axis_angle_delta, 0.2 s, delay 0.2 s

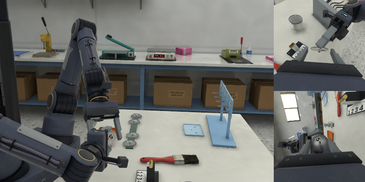R 457 -82 168, -20 97 -13, 3 -13 -99, 59. L 444 -69 167, 50 -52 -69, -67 -74 7, 78. Base. Camera 864 -800 566, -38 88 -28, 92 40 2

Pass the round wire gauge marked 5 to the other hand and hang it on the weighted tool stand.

right position: 0.0 0.0 0.0; gripper: 4.6
left position: 0.4 -0.3 0.0; rotation: -0.48 -0.84 -0.26 0.1; gripper: 4.6
base: 0.0 0.0 0.0
